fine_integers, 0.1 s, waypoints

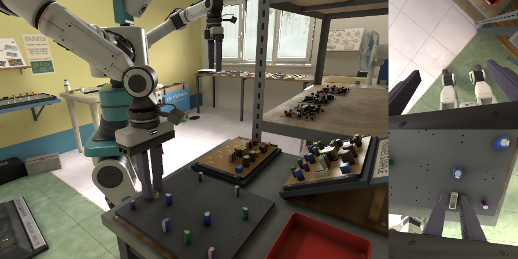R 139 -541 894, 0 0 -100, -75 -66 0, 23. L 439 38 1119, 0 0 -100, 0 -100 0, 128. Base. Camera 170 -1041 1217, 14 93 -34, 99 -16 -4
13932,-54136,89381,-28578,12986,58,2292,43906,3849,111890,31410,-1,35,12800,0,0,0

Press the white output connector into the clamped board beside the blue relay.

13925,-54045,88954,-28673,12880,53,0,43827,3991,111905,31409,4,31,12800,-4,4,4
